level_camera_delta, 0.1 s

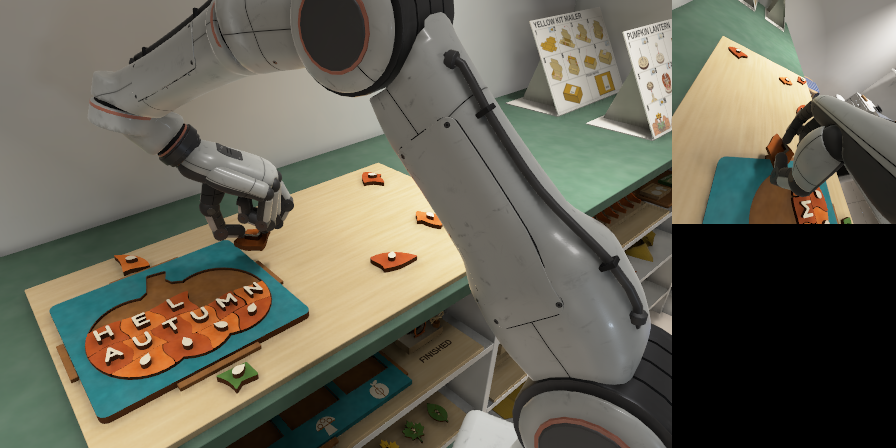R -149 437 716, 4 100 4, 97 -5 25, 10, tips 25 43 155, 25 87 157, 9 63 90, -14 60 80, -31 59 73. Base. Camera 1313, -1 50 86, 100 3 0

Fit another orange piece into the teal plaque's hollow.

R465505452498539500490t501505498i501495497m500500499r500501499l500500500 B500500500
